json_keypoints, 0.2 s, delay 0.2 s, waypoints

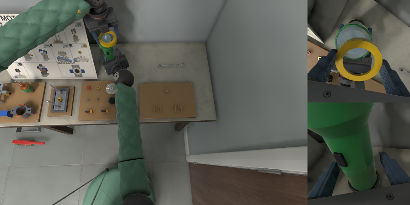R 819 28 50, 81 47 -35, 50 -87 0, 72. L 805 6 193, 0 0 -100, 41 -91 0, 74. Camera 332 -200 789, 31 -1 -95, 5 -100 2
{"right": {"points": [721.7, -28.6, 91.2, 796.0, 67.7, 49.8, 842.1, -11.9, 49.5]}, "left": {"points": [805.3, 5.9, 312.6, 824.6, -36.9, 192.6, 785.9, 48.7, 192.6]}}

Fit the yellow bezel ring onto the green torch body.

{"right": {"points": [721.9, -29.3, 90.5, 805.7, 51.3, 49.6, 833.8, 2.9, 49.9]}, "left": {"points": [805.1, 6.0, 313.4, 822.9, -34.1, 193.4, 786.7, 46.1, 193.5]}}
